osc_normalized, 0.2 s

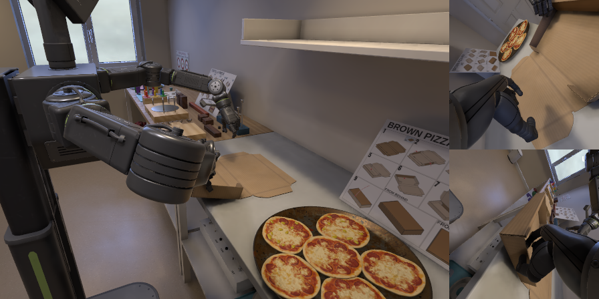R 388 -158 929, 36 -1 -93, 2 100 0, 0, tips 14 30 90, 17 47 92, 5 38 52, -8 37 46, -19 35 43. L 595 125 982, 13 8 -99, -10 99 7, 31, tips 13 -10 94, 13 -70 96, 5 -37 62, -8 -33 56, -18 -33 50. Base. Camera 133 -840 1380, 38 83 -40, 91 -41 0

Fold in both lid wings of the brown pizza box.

[0.232, -0.016, 0.128, -0.039, 0.048, -0.065, 0.67, 0.000, -0.063, 0.006, -0.011, 0.070, 0.000, 0.000, -0.006, 0.032, 0.000, -0.020, 0.020, -0.002, 0.001, 0.018, 0.029, 0.045, -0.049, 0.033, -0.009, 0.018, 0.28, -0.001, 0.007, -0.031, -0.007, -0.010, -0.021, 0.000, 0.000, -0.001, 0.000, 0.000, -0.001, 0.000, 0.000, 0.006, 0.000, 0.000, 0.000]
